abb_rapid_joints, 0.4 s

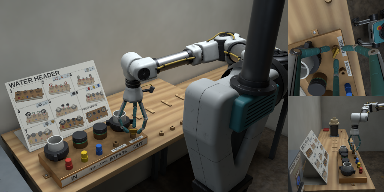R joints 81 42 -95 115 79 -83 -60, 520 -130 86, 0 0 -100, -69 72 0, 38, tips 0 -25 199, 22 13 199, -22 13 199. Torso joints 415. Base. Camera -284 510 787, 67 -58 -47, -65 -76 1
MoveAbsJ [81.4,42.2,-95.4,115.0,78.8,-82.6,-60.1], vmax, fine, tool0;
g_MoveTo 37.9;
Set_thumb [0.0,-25.0,199.1];
Set_index [22.1,13.0,199.1];
Set_middle [-21.7,13.0,199.1];
Set_torso [414.7];
Set_base [0.0,0.0,0.0];

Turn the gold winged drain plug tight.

MoveAbsJ [82.1,42.1,-96.8,114.8,78.9,-81.6,-63.8], vmax, fine, tool0;
g_MoveTo 38.3;
Set_thumb [0.0,-25.0,199.0];
Set_index [22.3,13.6,199.2];
Set_middle [-21.8,13.2,199.2];
Set_torso [413.4];
Set_base [0.0,-0.1,0.0];
